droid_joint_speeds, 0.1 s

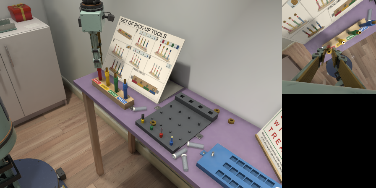R joints 14 31 133 -1 16 29, 559 -132 127, 0 -1 -100, -66 -75 1, 24. Torso joints 146. Camera 74 -961 637, 54 59 -59, 74 -67 1

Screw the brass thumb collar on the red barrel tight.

[0.02, 0.00, 0.01, 0.11, -0.03, 1.39, 1.00, 0.000]
